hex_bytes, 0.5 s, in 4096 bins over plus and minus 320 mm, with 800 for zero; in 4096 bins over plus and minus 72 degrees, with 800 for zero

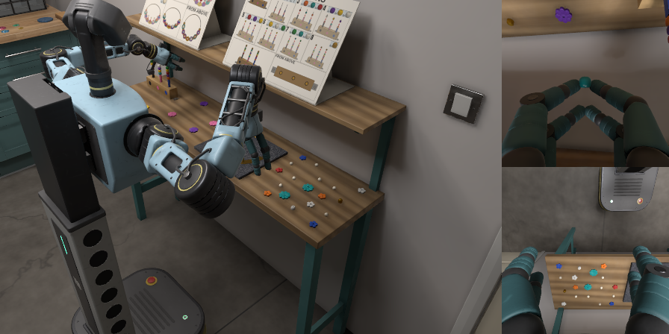R -10 635 929, 0 100 0, -68 0 73, 112, tips 19 -66 131, 19 66 131, -19 66 131, -19 -66 131. L -300 712 1752, 69 54 48, -57 1 82, 9, tips 18 12 131, 19 -13 131, -19 -7 129, -19 7 129. Base. Camera 1706, 0 58 81, 100 -1 0

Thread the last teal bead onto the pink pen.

8008027FF800800800000800800800800800800800800800800800800801802800800800800FFF800800800800800800800800800800800800800B35802
